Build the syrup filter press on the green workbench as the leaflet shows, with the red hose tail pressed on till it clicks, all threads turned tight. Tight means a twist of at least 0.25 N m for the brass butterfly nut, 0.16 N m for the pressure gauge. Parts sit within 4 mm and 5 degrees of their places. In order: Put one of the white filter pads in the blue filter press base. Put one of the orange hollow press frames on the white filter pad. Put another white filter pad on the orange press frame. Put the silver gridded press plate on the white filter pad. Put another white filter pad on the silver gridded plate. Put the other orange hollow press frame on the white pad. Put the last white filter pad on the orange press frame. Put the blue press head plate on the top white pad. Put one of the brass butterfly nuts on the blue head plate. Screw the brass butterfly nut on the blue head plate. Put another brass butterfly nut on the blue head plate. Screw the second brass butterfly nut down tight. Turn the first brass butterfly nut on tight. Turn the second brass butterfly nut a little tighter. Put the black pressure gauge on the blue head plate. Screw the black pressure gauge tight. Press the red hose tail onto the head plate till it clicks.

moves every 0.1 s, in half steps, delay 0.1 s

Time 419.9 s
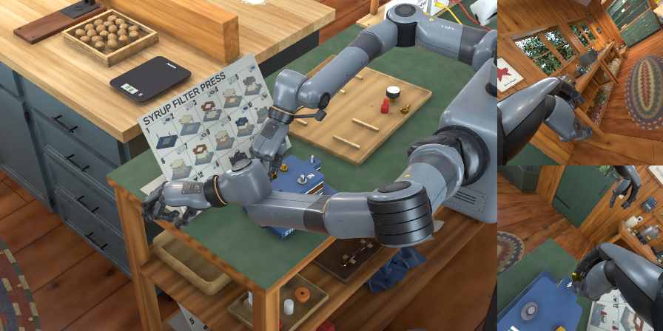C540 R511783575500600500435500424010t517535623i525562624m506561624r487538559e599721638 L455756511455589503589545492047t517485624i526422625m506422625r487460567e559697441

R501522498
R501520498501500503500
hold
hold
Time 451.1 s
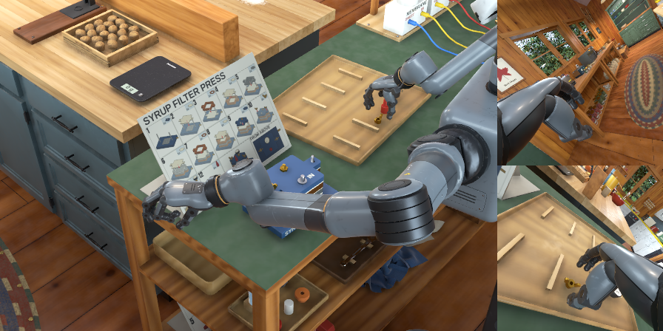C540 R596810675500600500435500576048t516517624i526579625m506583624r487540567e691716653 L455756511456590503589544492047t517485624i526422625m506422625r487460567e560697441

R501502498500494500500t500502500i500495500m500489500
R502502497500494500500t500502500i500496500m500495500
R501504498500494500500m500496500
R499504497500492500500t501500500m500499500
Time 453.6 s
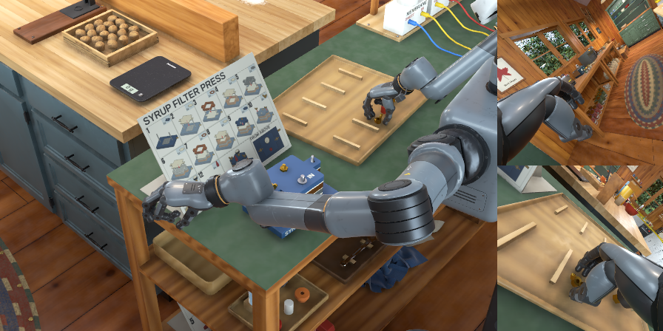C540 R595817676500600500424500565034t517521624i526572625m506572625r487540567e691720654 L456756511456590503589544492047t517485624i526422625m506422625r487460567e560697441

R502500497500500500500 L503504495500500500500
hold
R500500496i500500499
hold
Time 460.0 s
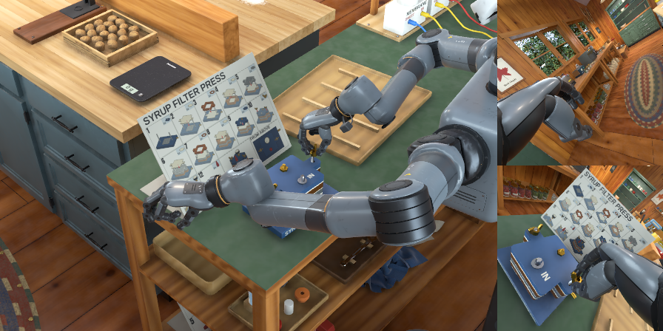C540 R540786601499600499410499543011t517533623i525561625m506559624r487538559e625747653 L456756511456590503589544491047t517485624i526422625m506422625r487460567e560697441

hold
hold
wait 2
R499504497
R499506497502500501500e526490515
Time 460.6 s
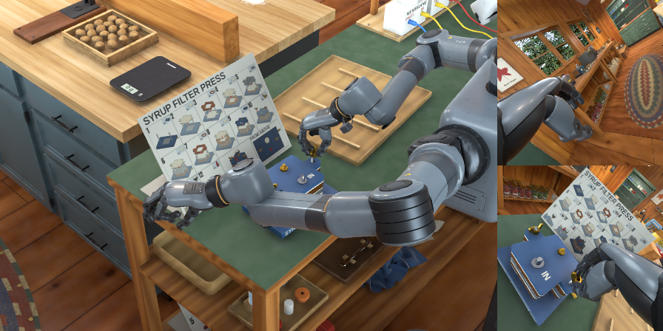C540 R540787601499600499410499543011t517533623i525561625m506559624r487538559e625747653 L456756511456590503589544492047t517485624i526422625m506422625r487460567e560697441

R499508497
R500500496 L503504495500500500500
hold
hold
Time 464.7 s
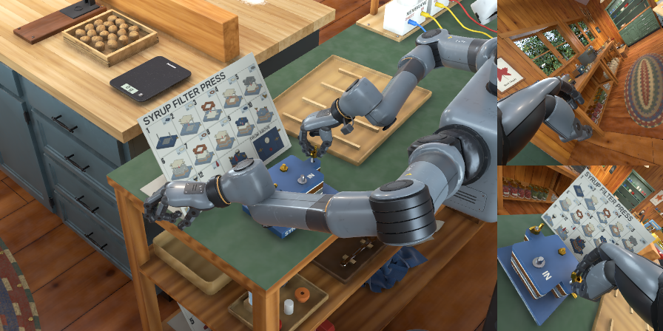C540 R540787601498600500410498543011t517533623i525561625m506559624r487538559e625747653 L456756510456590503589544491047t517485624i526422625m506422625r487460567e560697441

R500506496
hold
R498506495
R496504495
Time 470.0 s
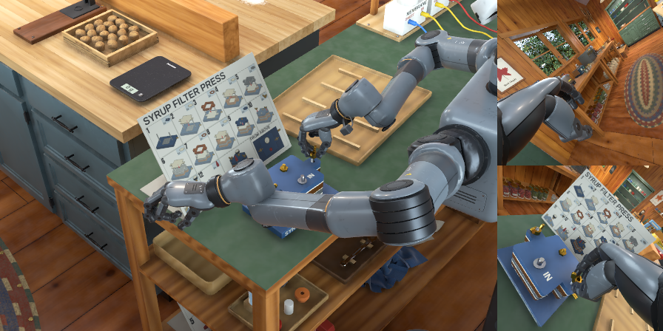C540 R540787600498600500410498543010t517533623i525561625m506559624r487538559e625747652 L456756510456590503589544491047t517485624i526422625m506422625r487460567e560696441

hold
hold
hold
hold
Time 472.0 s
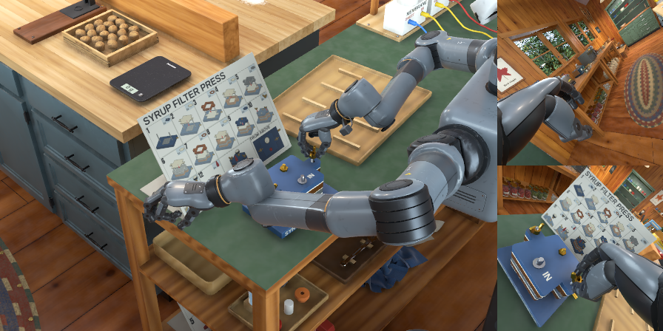C540 R540788601498600500410498543011t517533623i525561625m506559624r487538559e625748652 L456756511456590503589544491047t517485624i526422625m506422625r487460567e560697441

R500506496
R498506495502500501500
hold
R500502496
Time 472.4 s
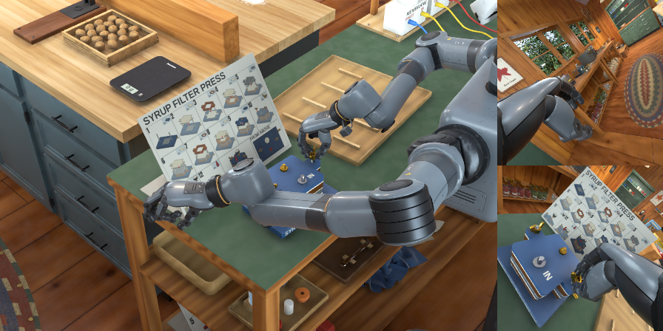C540 R539789601498600501410498543010t517533623i525561625m506559624r487538559e625748652 L456756511456590503589544491047t517485624i526422625m506422625r487460567e560697441

R500504496
R498506495
R498506495
R500504496
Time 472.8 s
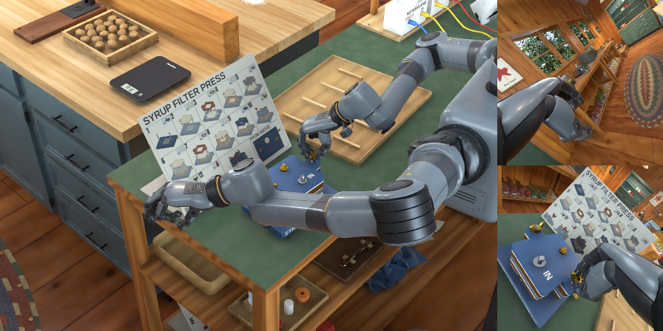C540 R539789601498600501410497543010t517533623i525561625m506559624r487538559e625748652 L456756511456590503589544491047t517485624i526422625m506422625r487460567e560697441

R500506496
hold
R498504495
R500504496
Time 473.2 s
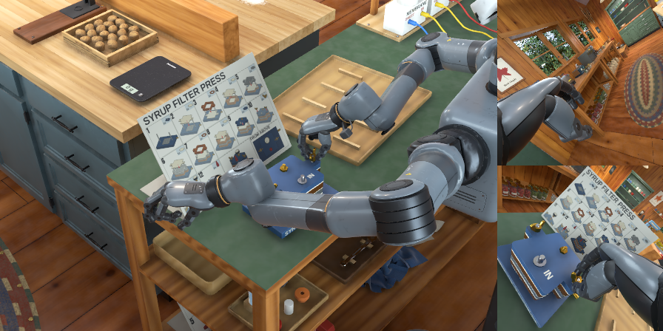C540 R539790601498600501410498543010t517533623i525561625m506559624r487538559e625749652 L456756511456590503589544491047t517485624i526422625m506422625r487460567e560697441

R500506496
hold
R498506495
hold
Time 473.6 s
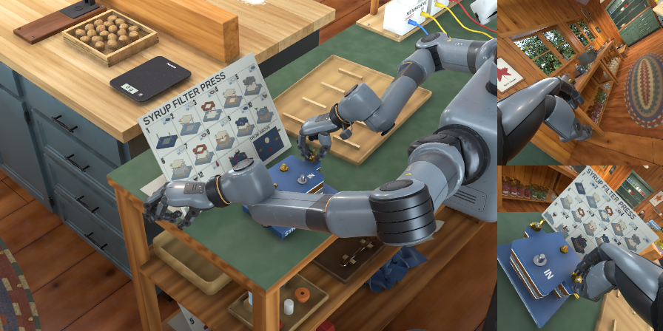C540 R539790601498600501410497543010t517533623i525561625m506559624r487538559e625749652 L456756511456590503589544491047t517485624i526422625m506422625r487460567e560697441

R500506496
hold
R500508496501500498500
hold
hold
R499506497
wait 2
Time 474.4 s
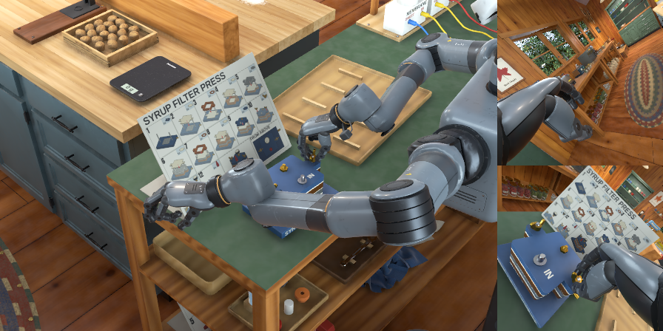C540 R539791601498600501410498543010t517533623i525561625m506559624r487538559e625749652 L456756510456590503589544491047t517485624i526422625m506422625r487460567e560697441

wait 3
R499504497
hold
R500500496500500500500 L501504494500500500500
hold
L500504496
hold
hold
R500502496500546500500
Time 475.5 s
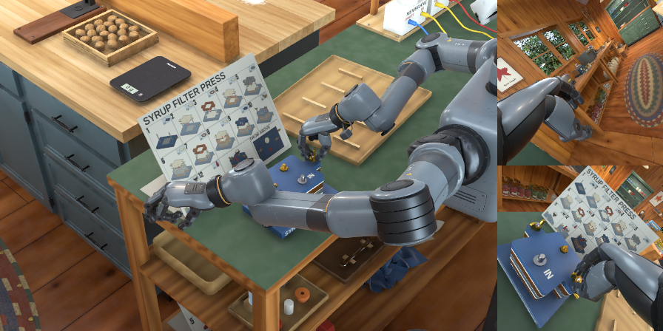C540 R540790601498600501412498547011t517533623i525561625m506559624r487538559e625749652 L457756510456590502590544491047t517485624i526422625m506422625r487460567e560696441

R498502495499586502500
R498502495500562500500
R500502496501522498500
hold
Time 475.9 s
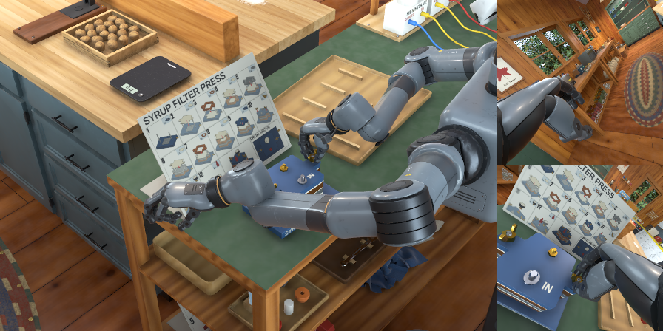C540 R539790601498600501435498576010t517533623i525560625m506560624r487538559e617755644 L456757510457590502590543491047t517485624i526422625m506422625r487460567e560696441

hold
Rt501506498i500496499m500497499
Rt500502500i500499500m500499500
Rt500499500i500501500m500501500
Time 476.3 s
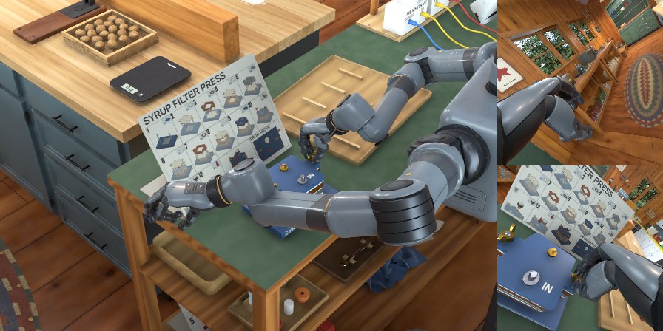C540 R539790601498600501435498576012t517533623i525561625m506561625r487538559e617755644 L457756510457590502590544491047t517485624i526422625m506422625r487460567e560696441

Rt500499500i500501500m500501500
Rt500498500i500502500m500502500
Rt500497500i500502500m500503500
Rt500494500i501507500m500507500r500500501
Rt500488500i501512499m500511500r500501504
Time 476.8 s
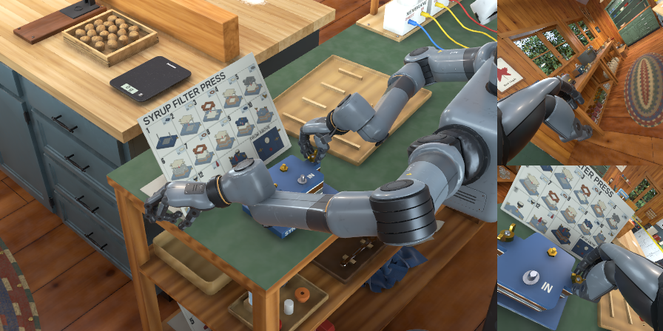C540 R540790601498600501435498576022t517528623i525566625m506566625r487538560e617755644 L457756510456590502590544491047t517485624i526422625m506422625r487460567e560696441

Rt500488500i501512499m500512500r500501505
Rm500508500
Ri500503500r500501504
Rr500501503
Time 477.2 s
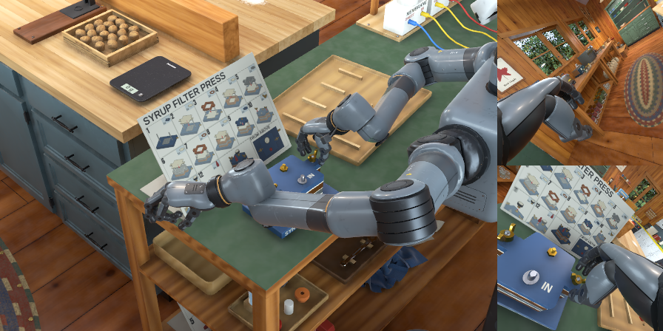C540 R540790601498600501435498576041t517518623i526576624m506576625r487539565e617755644 L457756510456590502590544491047t517485624i526422625m506422625r487460567e560696441

R499500497r500501502
R494492503e521484523
R486484508
R477488501
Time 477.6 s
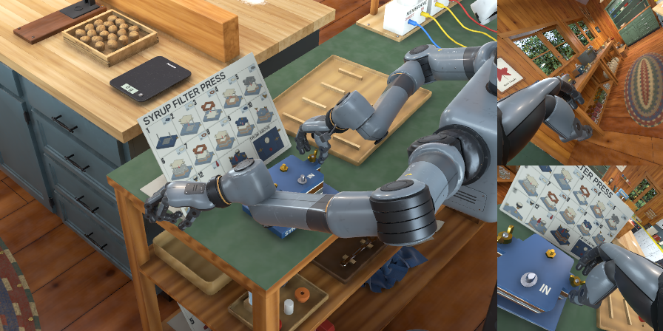C540 R537788603498600501435498576042t517517623i526576625m506576625r487540567e616753645 L457756510456590502590544491047t517485624i526422625m506422625r487460567e560696441

R470498492
R468502496
R470502504
R476502514
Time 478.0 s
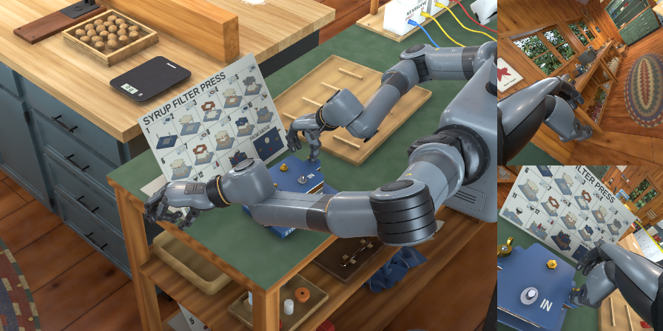C540 R532788603498600501435498576045t516515623i526576625m506576625r487540567e613752643 L457756510456590502590544491047t517485624i526422625m506422625r487460567e560696441

R482502524
R491502529t501505500
R501502530t501506500
R513502526t500507500 L499504497
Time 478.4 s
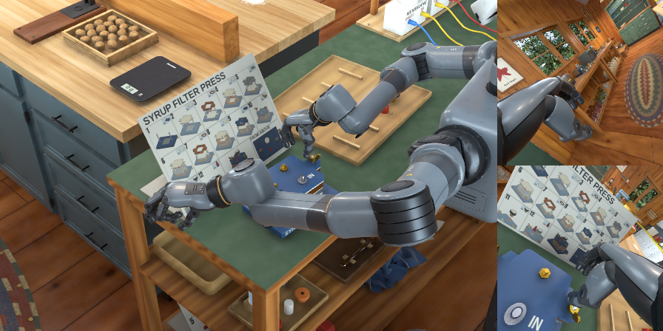C540 R530788609498600501435498576044t518516624i526576625m506576625r487540567e615751645 L457756510457590502590544491047t517485624i526422625m506422625r487460567e560696441

R522502522t499506500
R530504512t498505500e549494532
R534504501t497502500e546496528
R532504488500500500500e540500522
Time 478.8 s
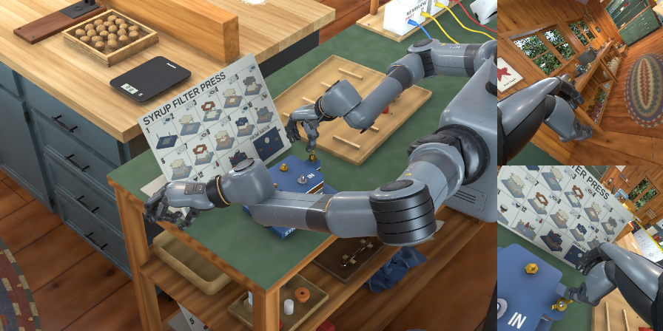C540 R535788612498600501435498576036t519523623i526576625m506576625r487540567e620751648 L457756510456590502590544491047t517485624i526422625m506422625r487460567e560696441

R529504477t497497500
R519504469t497495501
R509504464t498493501
R498502462t499491501
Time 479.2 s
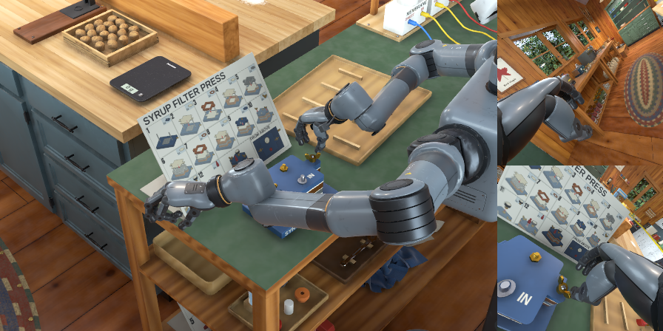C540 R539788607497600501435498576037t515523624i526576625m506576625r487540567e620752647 L457756511456590502590544491047t517485624i526422625m506422625r487460567e560696441

R485502464t500492500
R475502470t501493500
R469502481t502495500
R467500493t503497500
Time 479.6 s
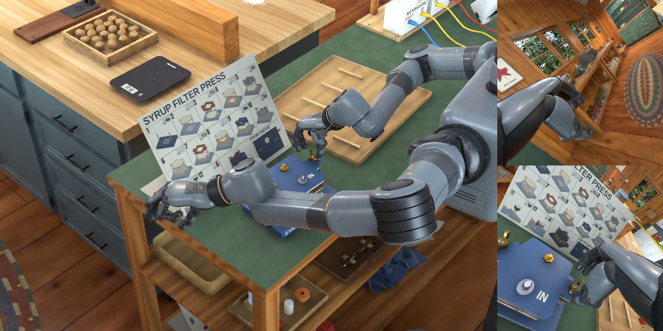C540 R534788602498600501435498576046t514513624i526576625m506576625r487540567e615753643 L457756510456590502590544491047t517485624i526422625m506422625r487460567e560696441

R469500503t504500500
R473502515t504502500
R480502523t504505500
R490502526t503507500e529486530
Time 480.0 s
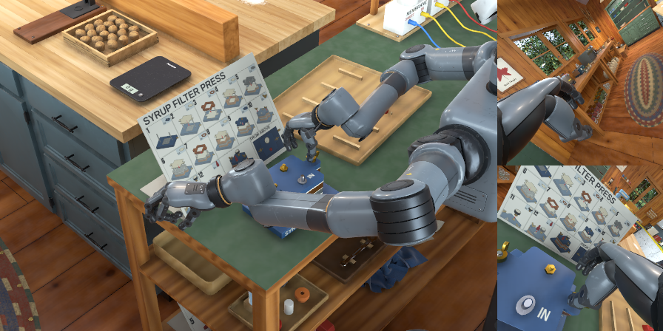C540 R530788606498600501435498576049t518510624i526576625m506576625r487540567e613752643 L457756510456590502590544491047t517485624i526422625m506422625r487460567e560696441

R501502528t502508500
R512502527t501510500
R523502524t499509499
R532502513t497508499
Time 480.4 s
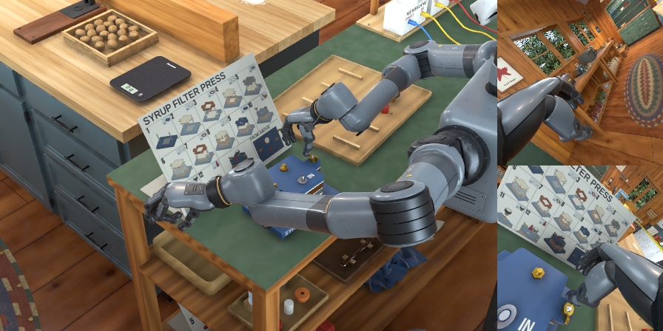C540 R532788611497600501435498576040t521520623i526576625m506576625r487540567e617751647 L457756510457590502590544491047t517485624i526422625m506422625r487460567e560697441

R533504502
R531504490t495500500
R529504477t496497500
R519504469t496495501
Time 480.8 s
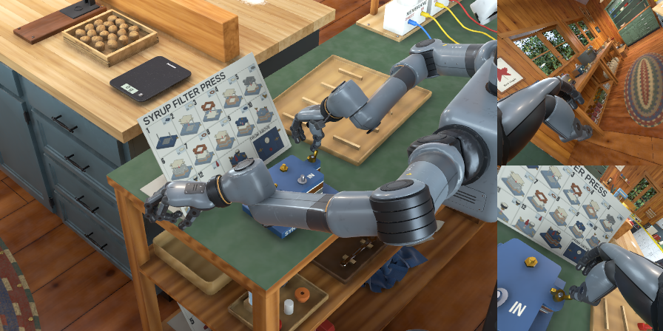C540 R539788610497600501435497576034t517525622i526576625m506576625r487540567e621752648 L457756511456590502590544491047t517485624i526422625m506422625r487460567e560697441

R509504464t497493501
R498504462t498491501
R487502465t500491501
R477502471t501492501
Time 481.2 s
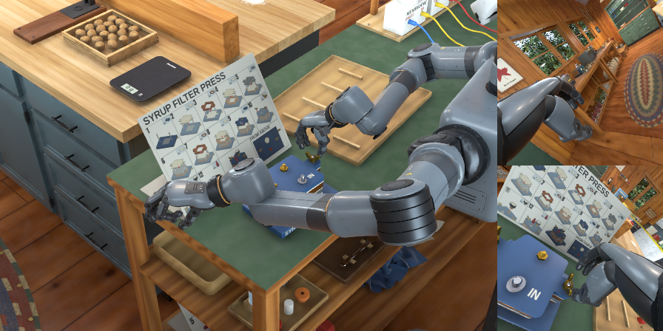C540 R538789604498600501435498576040t513519623i526576625m506576625r487540567e618754645 L457756511456590502590544491047t517485624i526422625m506422625r487460567e560697441

R470502479t503494501e495490502
R466500491
R467500502t505499500
R472502514t505502500
